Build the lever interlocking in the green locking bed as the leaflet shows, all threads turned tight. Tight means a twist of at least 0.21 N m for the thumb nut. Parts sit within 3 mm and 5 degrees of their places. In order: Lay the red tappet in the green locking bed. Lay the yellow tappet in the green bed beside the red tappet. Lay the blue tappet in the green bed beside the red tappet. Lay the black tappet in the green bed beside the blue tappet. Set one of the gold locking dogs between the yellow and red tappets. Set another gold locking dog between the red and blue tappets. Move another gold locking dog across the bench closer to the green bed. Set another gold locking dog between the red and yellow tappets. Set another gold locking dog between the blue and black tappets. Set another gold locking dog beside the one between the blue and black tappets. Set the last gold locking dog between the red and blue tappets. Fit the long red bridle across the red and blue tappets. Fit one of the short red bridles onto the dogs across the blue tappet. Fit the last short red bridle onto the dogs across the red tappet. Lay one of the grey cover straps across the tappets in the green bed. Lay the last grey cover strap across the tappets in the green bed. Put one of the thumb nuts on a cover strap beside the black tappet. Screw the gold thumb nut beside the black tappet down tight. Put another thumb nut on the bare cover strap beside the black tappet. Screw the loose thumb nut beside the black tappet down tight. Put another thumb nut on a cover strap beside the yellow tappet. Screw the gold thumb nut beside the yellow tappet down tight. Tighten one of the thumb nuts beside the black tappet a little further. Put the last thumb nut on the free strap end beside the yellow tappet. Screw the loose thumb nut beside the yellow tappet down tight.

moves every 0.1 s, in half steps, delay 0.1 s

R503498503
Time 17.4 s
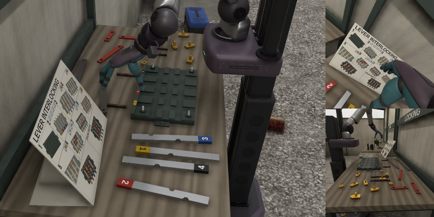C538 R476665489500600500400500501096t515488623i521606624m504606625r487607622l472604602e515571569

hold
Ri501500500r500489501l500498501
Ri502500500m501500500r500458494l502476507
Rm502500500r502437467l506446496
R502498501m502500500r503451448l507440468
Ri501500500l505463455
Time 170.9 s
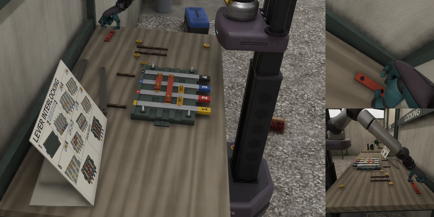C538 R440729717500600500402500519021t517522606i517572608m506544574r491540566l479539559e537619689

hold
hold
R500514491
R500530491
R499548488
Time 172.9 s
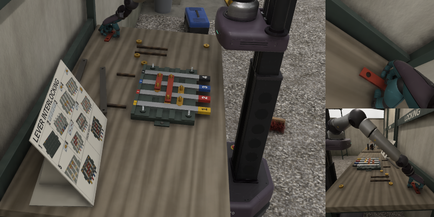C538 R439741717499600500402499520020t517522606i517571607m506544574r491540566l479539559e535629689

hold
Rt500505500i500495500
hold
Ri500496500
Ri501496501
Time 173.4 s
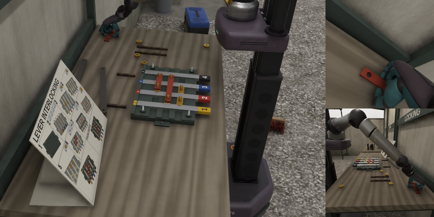C538 R439741717499600500402499520014t517526606i517567607m506544574r491540566l479539559e535629689

Rt501502500i501496501
Rt501502500i500501500
R506506483t500501500i499500500
Rt500501499i500497499m500500499r499500499
Rt500504498i501493498m500500497r499500497l500500497
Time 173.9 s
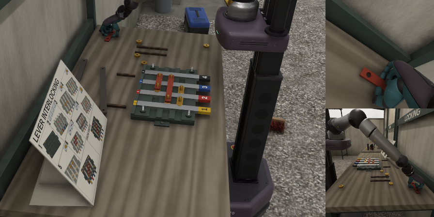C538 R439741717500600500402500520011t517528606i518565607m506544574r490540566l479539559e535629689

Rt500506498i501492498r500500497
R506502483i501493498m500500497r500500497l501500497
R505490485t500507498i501492498m500500497r500500497l501501498
R505474485t501507497m500500497r500500497l501501498
R507442484500494500500m500500497r500500497l500500498
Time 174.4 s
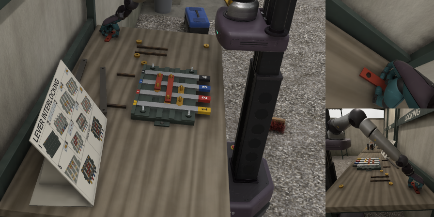C538 R439740717500600500402500520010t517529607i518564608m507544569r490540561l479540555e535628689

R514416473500488500500i502492496m500500497r500501497l500500498
R534412445500470500500
R552424414500450500500m500500497r500501498l500501498
R569448386500430500500
R577470372500418500500
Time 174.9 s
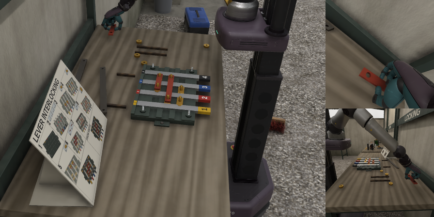C538 R447725706500600500400500496010t518529606i518564608m507544565r490541558l478541552e546615694

R585488360500410500500t500506497m500501498r500501499l500501499
R586494357500408500500
R588498353499406502500
R590498354497406501500r499501499
R590500354498406499500
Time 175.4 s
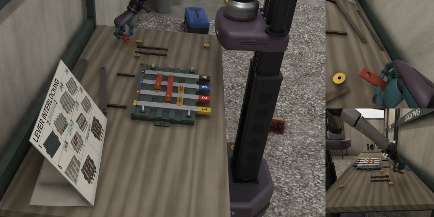C538 R464724677500600501423500437010t518529607i518564608m507545563r490542556l478542551e559618701

R589500356498408499500
R590502354500408500500
R590502354500406500500
R590500354500406500500
R590500354498406499500e435540475
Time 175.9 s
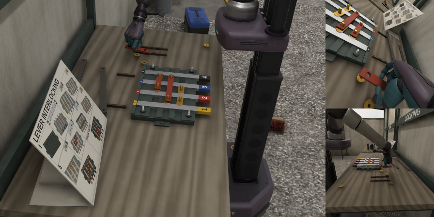C538 R482724648499600501478500402010t518529607i518564608m507545563r490543556l478542551e555620701

R590500354499408497500e430540471
R592502355499408497500e416536458
R591502357501408498500e409532448
R591502357500408500500
R589500356500408500500
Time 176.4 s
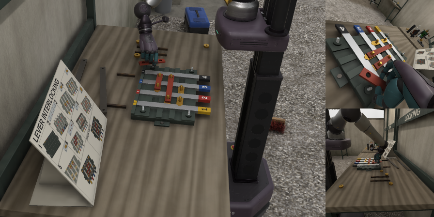C538 R500724618500600500543500410010t518529607i518564608m507545563r490543556l478542551e539622691

R589500356500408500500
R591500357500408500500
R591500357500410500500e400534381
R591500357500410500500e406538363
R586502363500414500500e418538360
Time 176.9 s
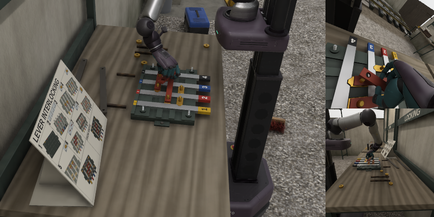C538 R516724592500600500586500450010t518529607i518564608m507545563r490543556l478542551e520624673

R572508388501430498500e439538376
R552514418501448498500
R531514455
R514508478498486499500
hold
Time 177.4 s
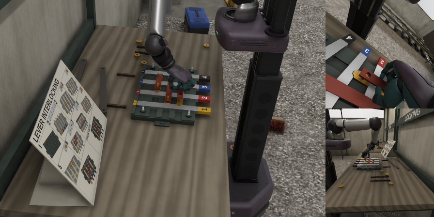C538 R528726573501600500599499490010t518529607i518564608m507545563r490543556l478542551e506630645

hold
hold
hold
hold
hold
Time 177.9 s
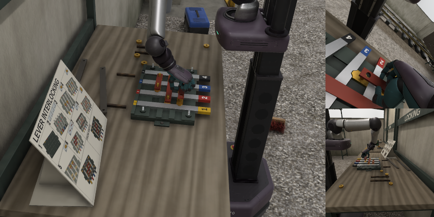C538 R529726573501600499600499490010t518529607i518564608m507545563r490543556l478542551e507631645

R502502501
R500500504
hold
R502500501502500501500
hold
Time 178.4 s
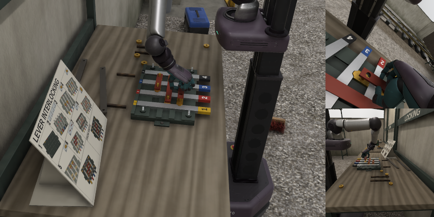C538 R528725574501600499600499490010t518529607i518564608m507545563r490543556l478542551e507630645

R502502496
hold
hold
R501504498501502498500
R501506498500502496500
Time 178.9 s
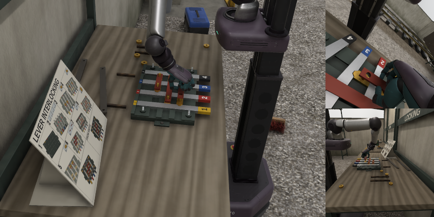C538 R528726574501600500600499490010t518529607i518564608m507545563r490543556l478542551e507630645

R501510498501502494500
R502512496
R502518496
R502524496
R503528497
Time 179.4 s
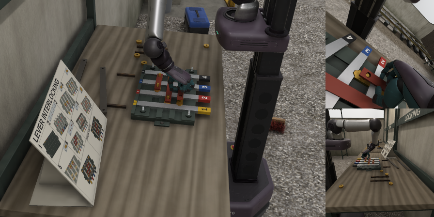C538 R528728574504600500599496489010t518529607i518564608m507545563r490543556l478542551e506633645

R503528499
R501522498
R501514498t499506497i501491495
hold
hold
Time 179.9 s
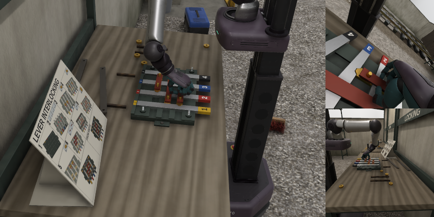C538 R528731574503600500599497489010t517529606i518564608m507545563r490543556l478542551e506634644

hold
Rt500505498i501492495
Rt500502499i501496498
R502510496t500499500i500501500
Rt500497500i500502500
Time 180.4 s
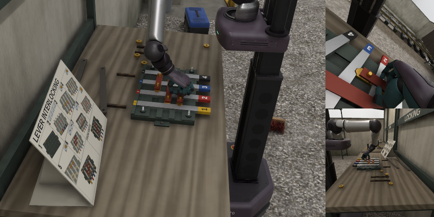C538 R528731574502600500599498489010t517529606i518565608m507545563r490543556l478542551e506634644

Rt499494501i499504500
Rt499491501i499509500m500499504r500498502l500499501
Rt498489502i499507500m500498507r500499504l501498505
Rt499488502m500498507l500499503
Rt499490501m500500506r500499506l501499505
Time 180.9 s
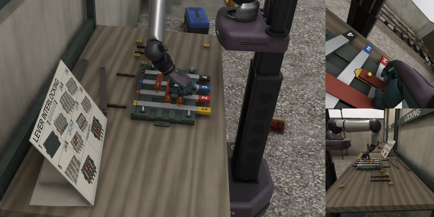C538 R529731574502600500599497489021t516522606i517573608m507543569r490541560l478540555e507634644

R496496498500500500500t499491501m500501505l501499504
R494474499501502503500t501492501r500499505
R473458507501526503500t501494500r500500502l500500502e521474564
R445450519501556503500t501502499r500500502e535470597
R415464534501584503500t500505499e548476622
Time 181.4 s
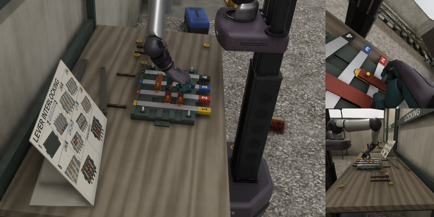C538 R524726575501600500597499478029t517515607i516574608m507544574r490540566l478539559e508630649

R396480541501602503500t500505499e555490626
R387494541502610501500
R385500540500612500500t500502500
R383502540499612502500
R383502540499612502500
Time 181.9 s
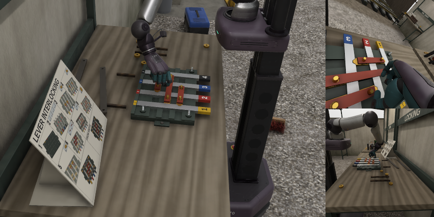C538 R502723584501600500555500416023t517520606i516574608m507544574r490540566l478539559e518625669

R383500540501612503500
R385502540501612503500
R385500540501612503500
R385500540501612503500
R383502540501612503500
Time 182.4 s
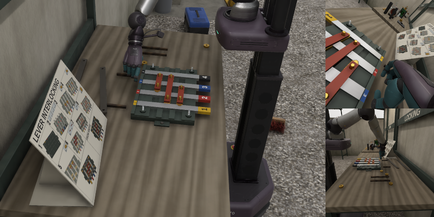C538 R480723592501600500485500401023t517520606i516574608m507544574r490540566l478539559e523616673

R384502538502612501500
R385502536502612501500
R385500536501612503500
R385498536501610503500
R385498536503610503500
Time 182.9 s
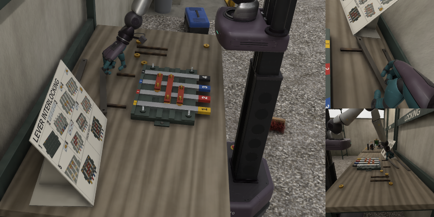C538 R453724603502600500414501449023t517520606i516574608m507544574r490540566l478539559e516595642

R396494530503598503500
R414492521503582503500
R441492509502554505500
R470496499503528503500
hold
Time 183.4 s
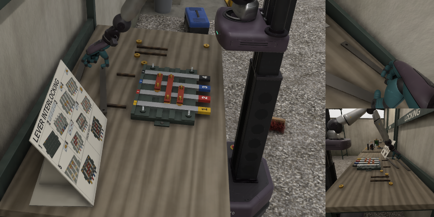C538 R436723608500600499400500500023t517520606i516574608m507544574r490540566l478539559e515595609

hold
hold
hold
B500502497
B508502497
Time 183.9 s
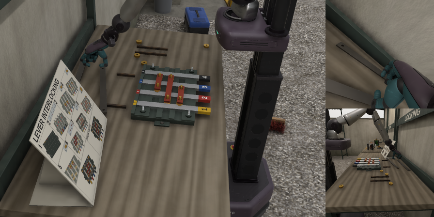C538 R435722608500600500400500501023t517520606i516574608m507544574r490540566l478539559e515595606

B518502498
B523501500
B517499502
B512497504
B514496505
